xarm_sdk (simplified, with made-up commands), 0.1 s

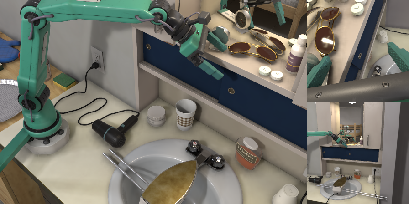R 592 129 445, 77 17 -61, 16 -98 -7, 110. Camera 712 -663 1022, -27 67 -69, 93 37 0
arm.set_servo_cartesian([591.7, 129.4, 444.6, -173.1, -51.9, 3.6])
arm.set_gripper_position(850)

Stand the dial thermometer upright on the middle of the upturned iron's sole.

arm.set_servo_cartesian([592.1, 127.0, 445.1, -173.8, -51.9, 4.2])
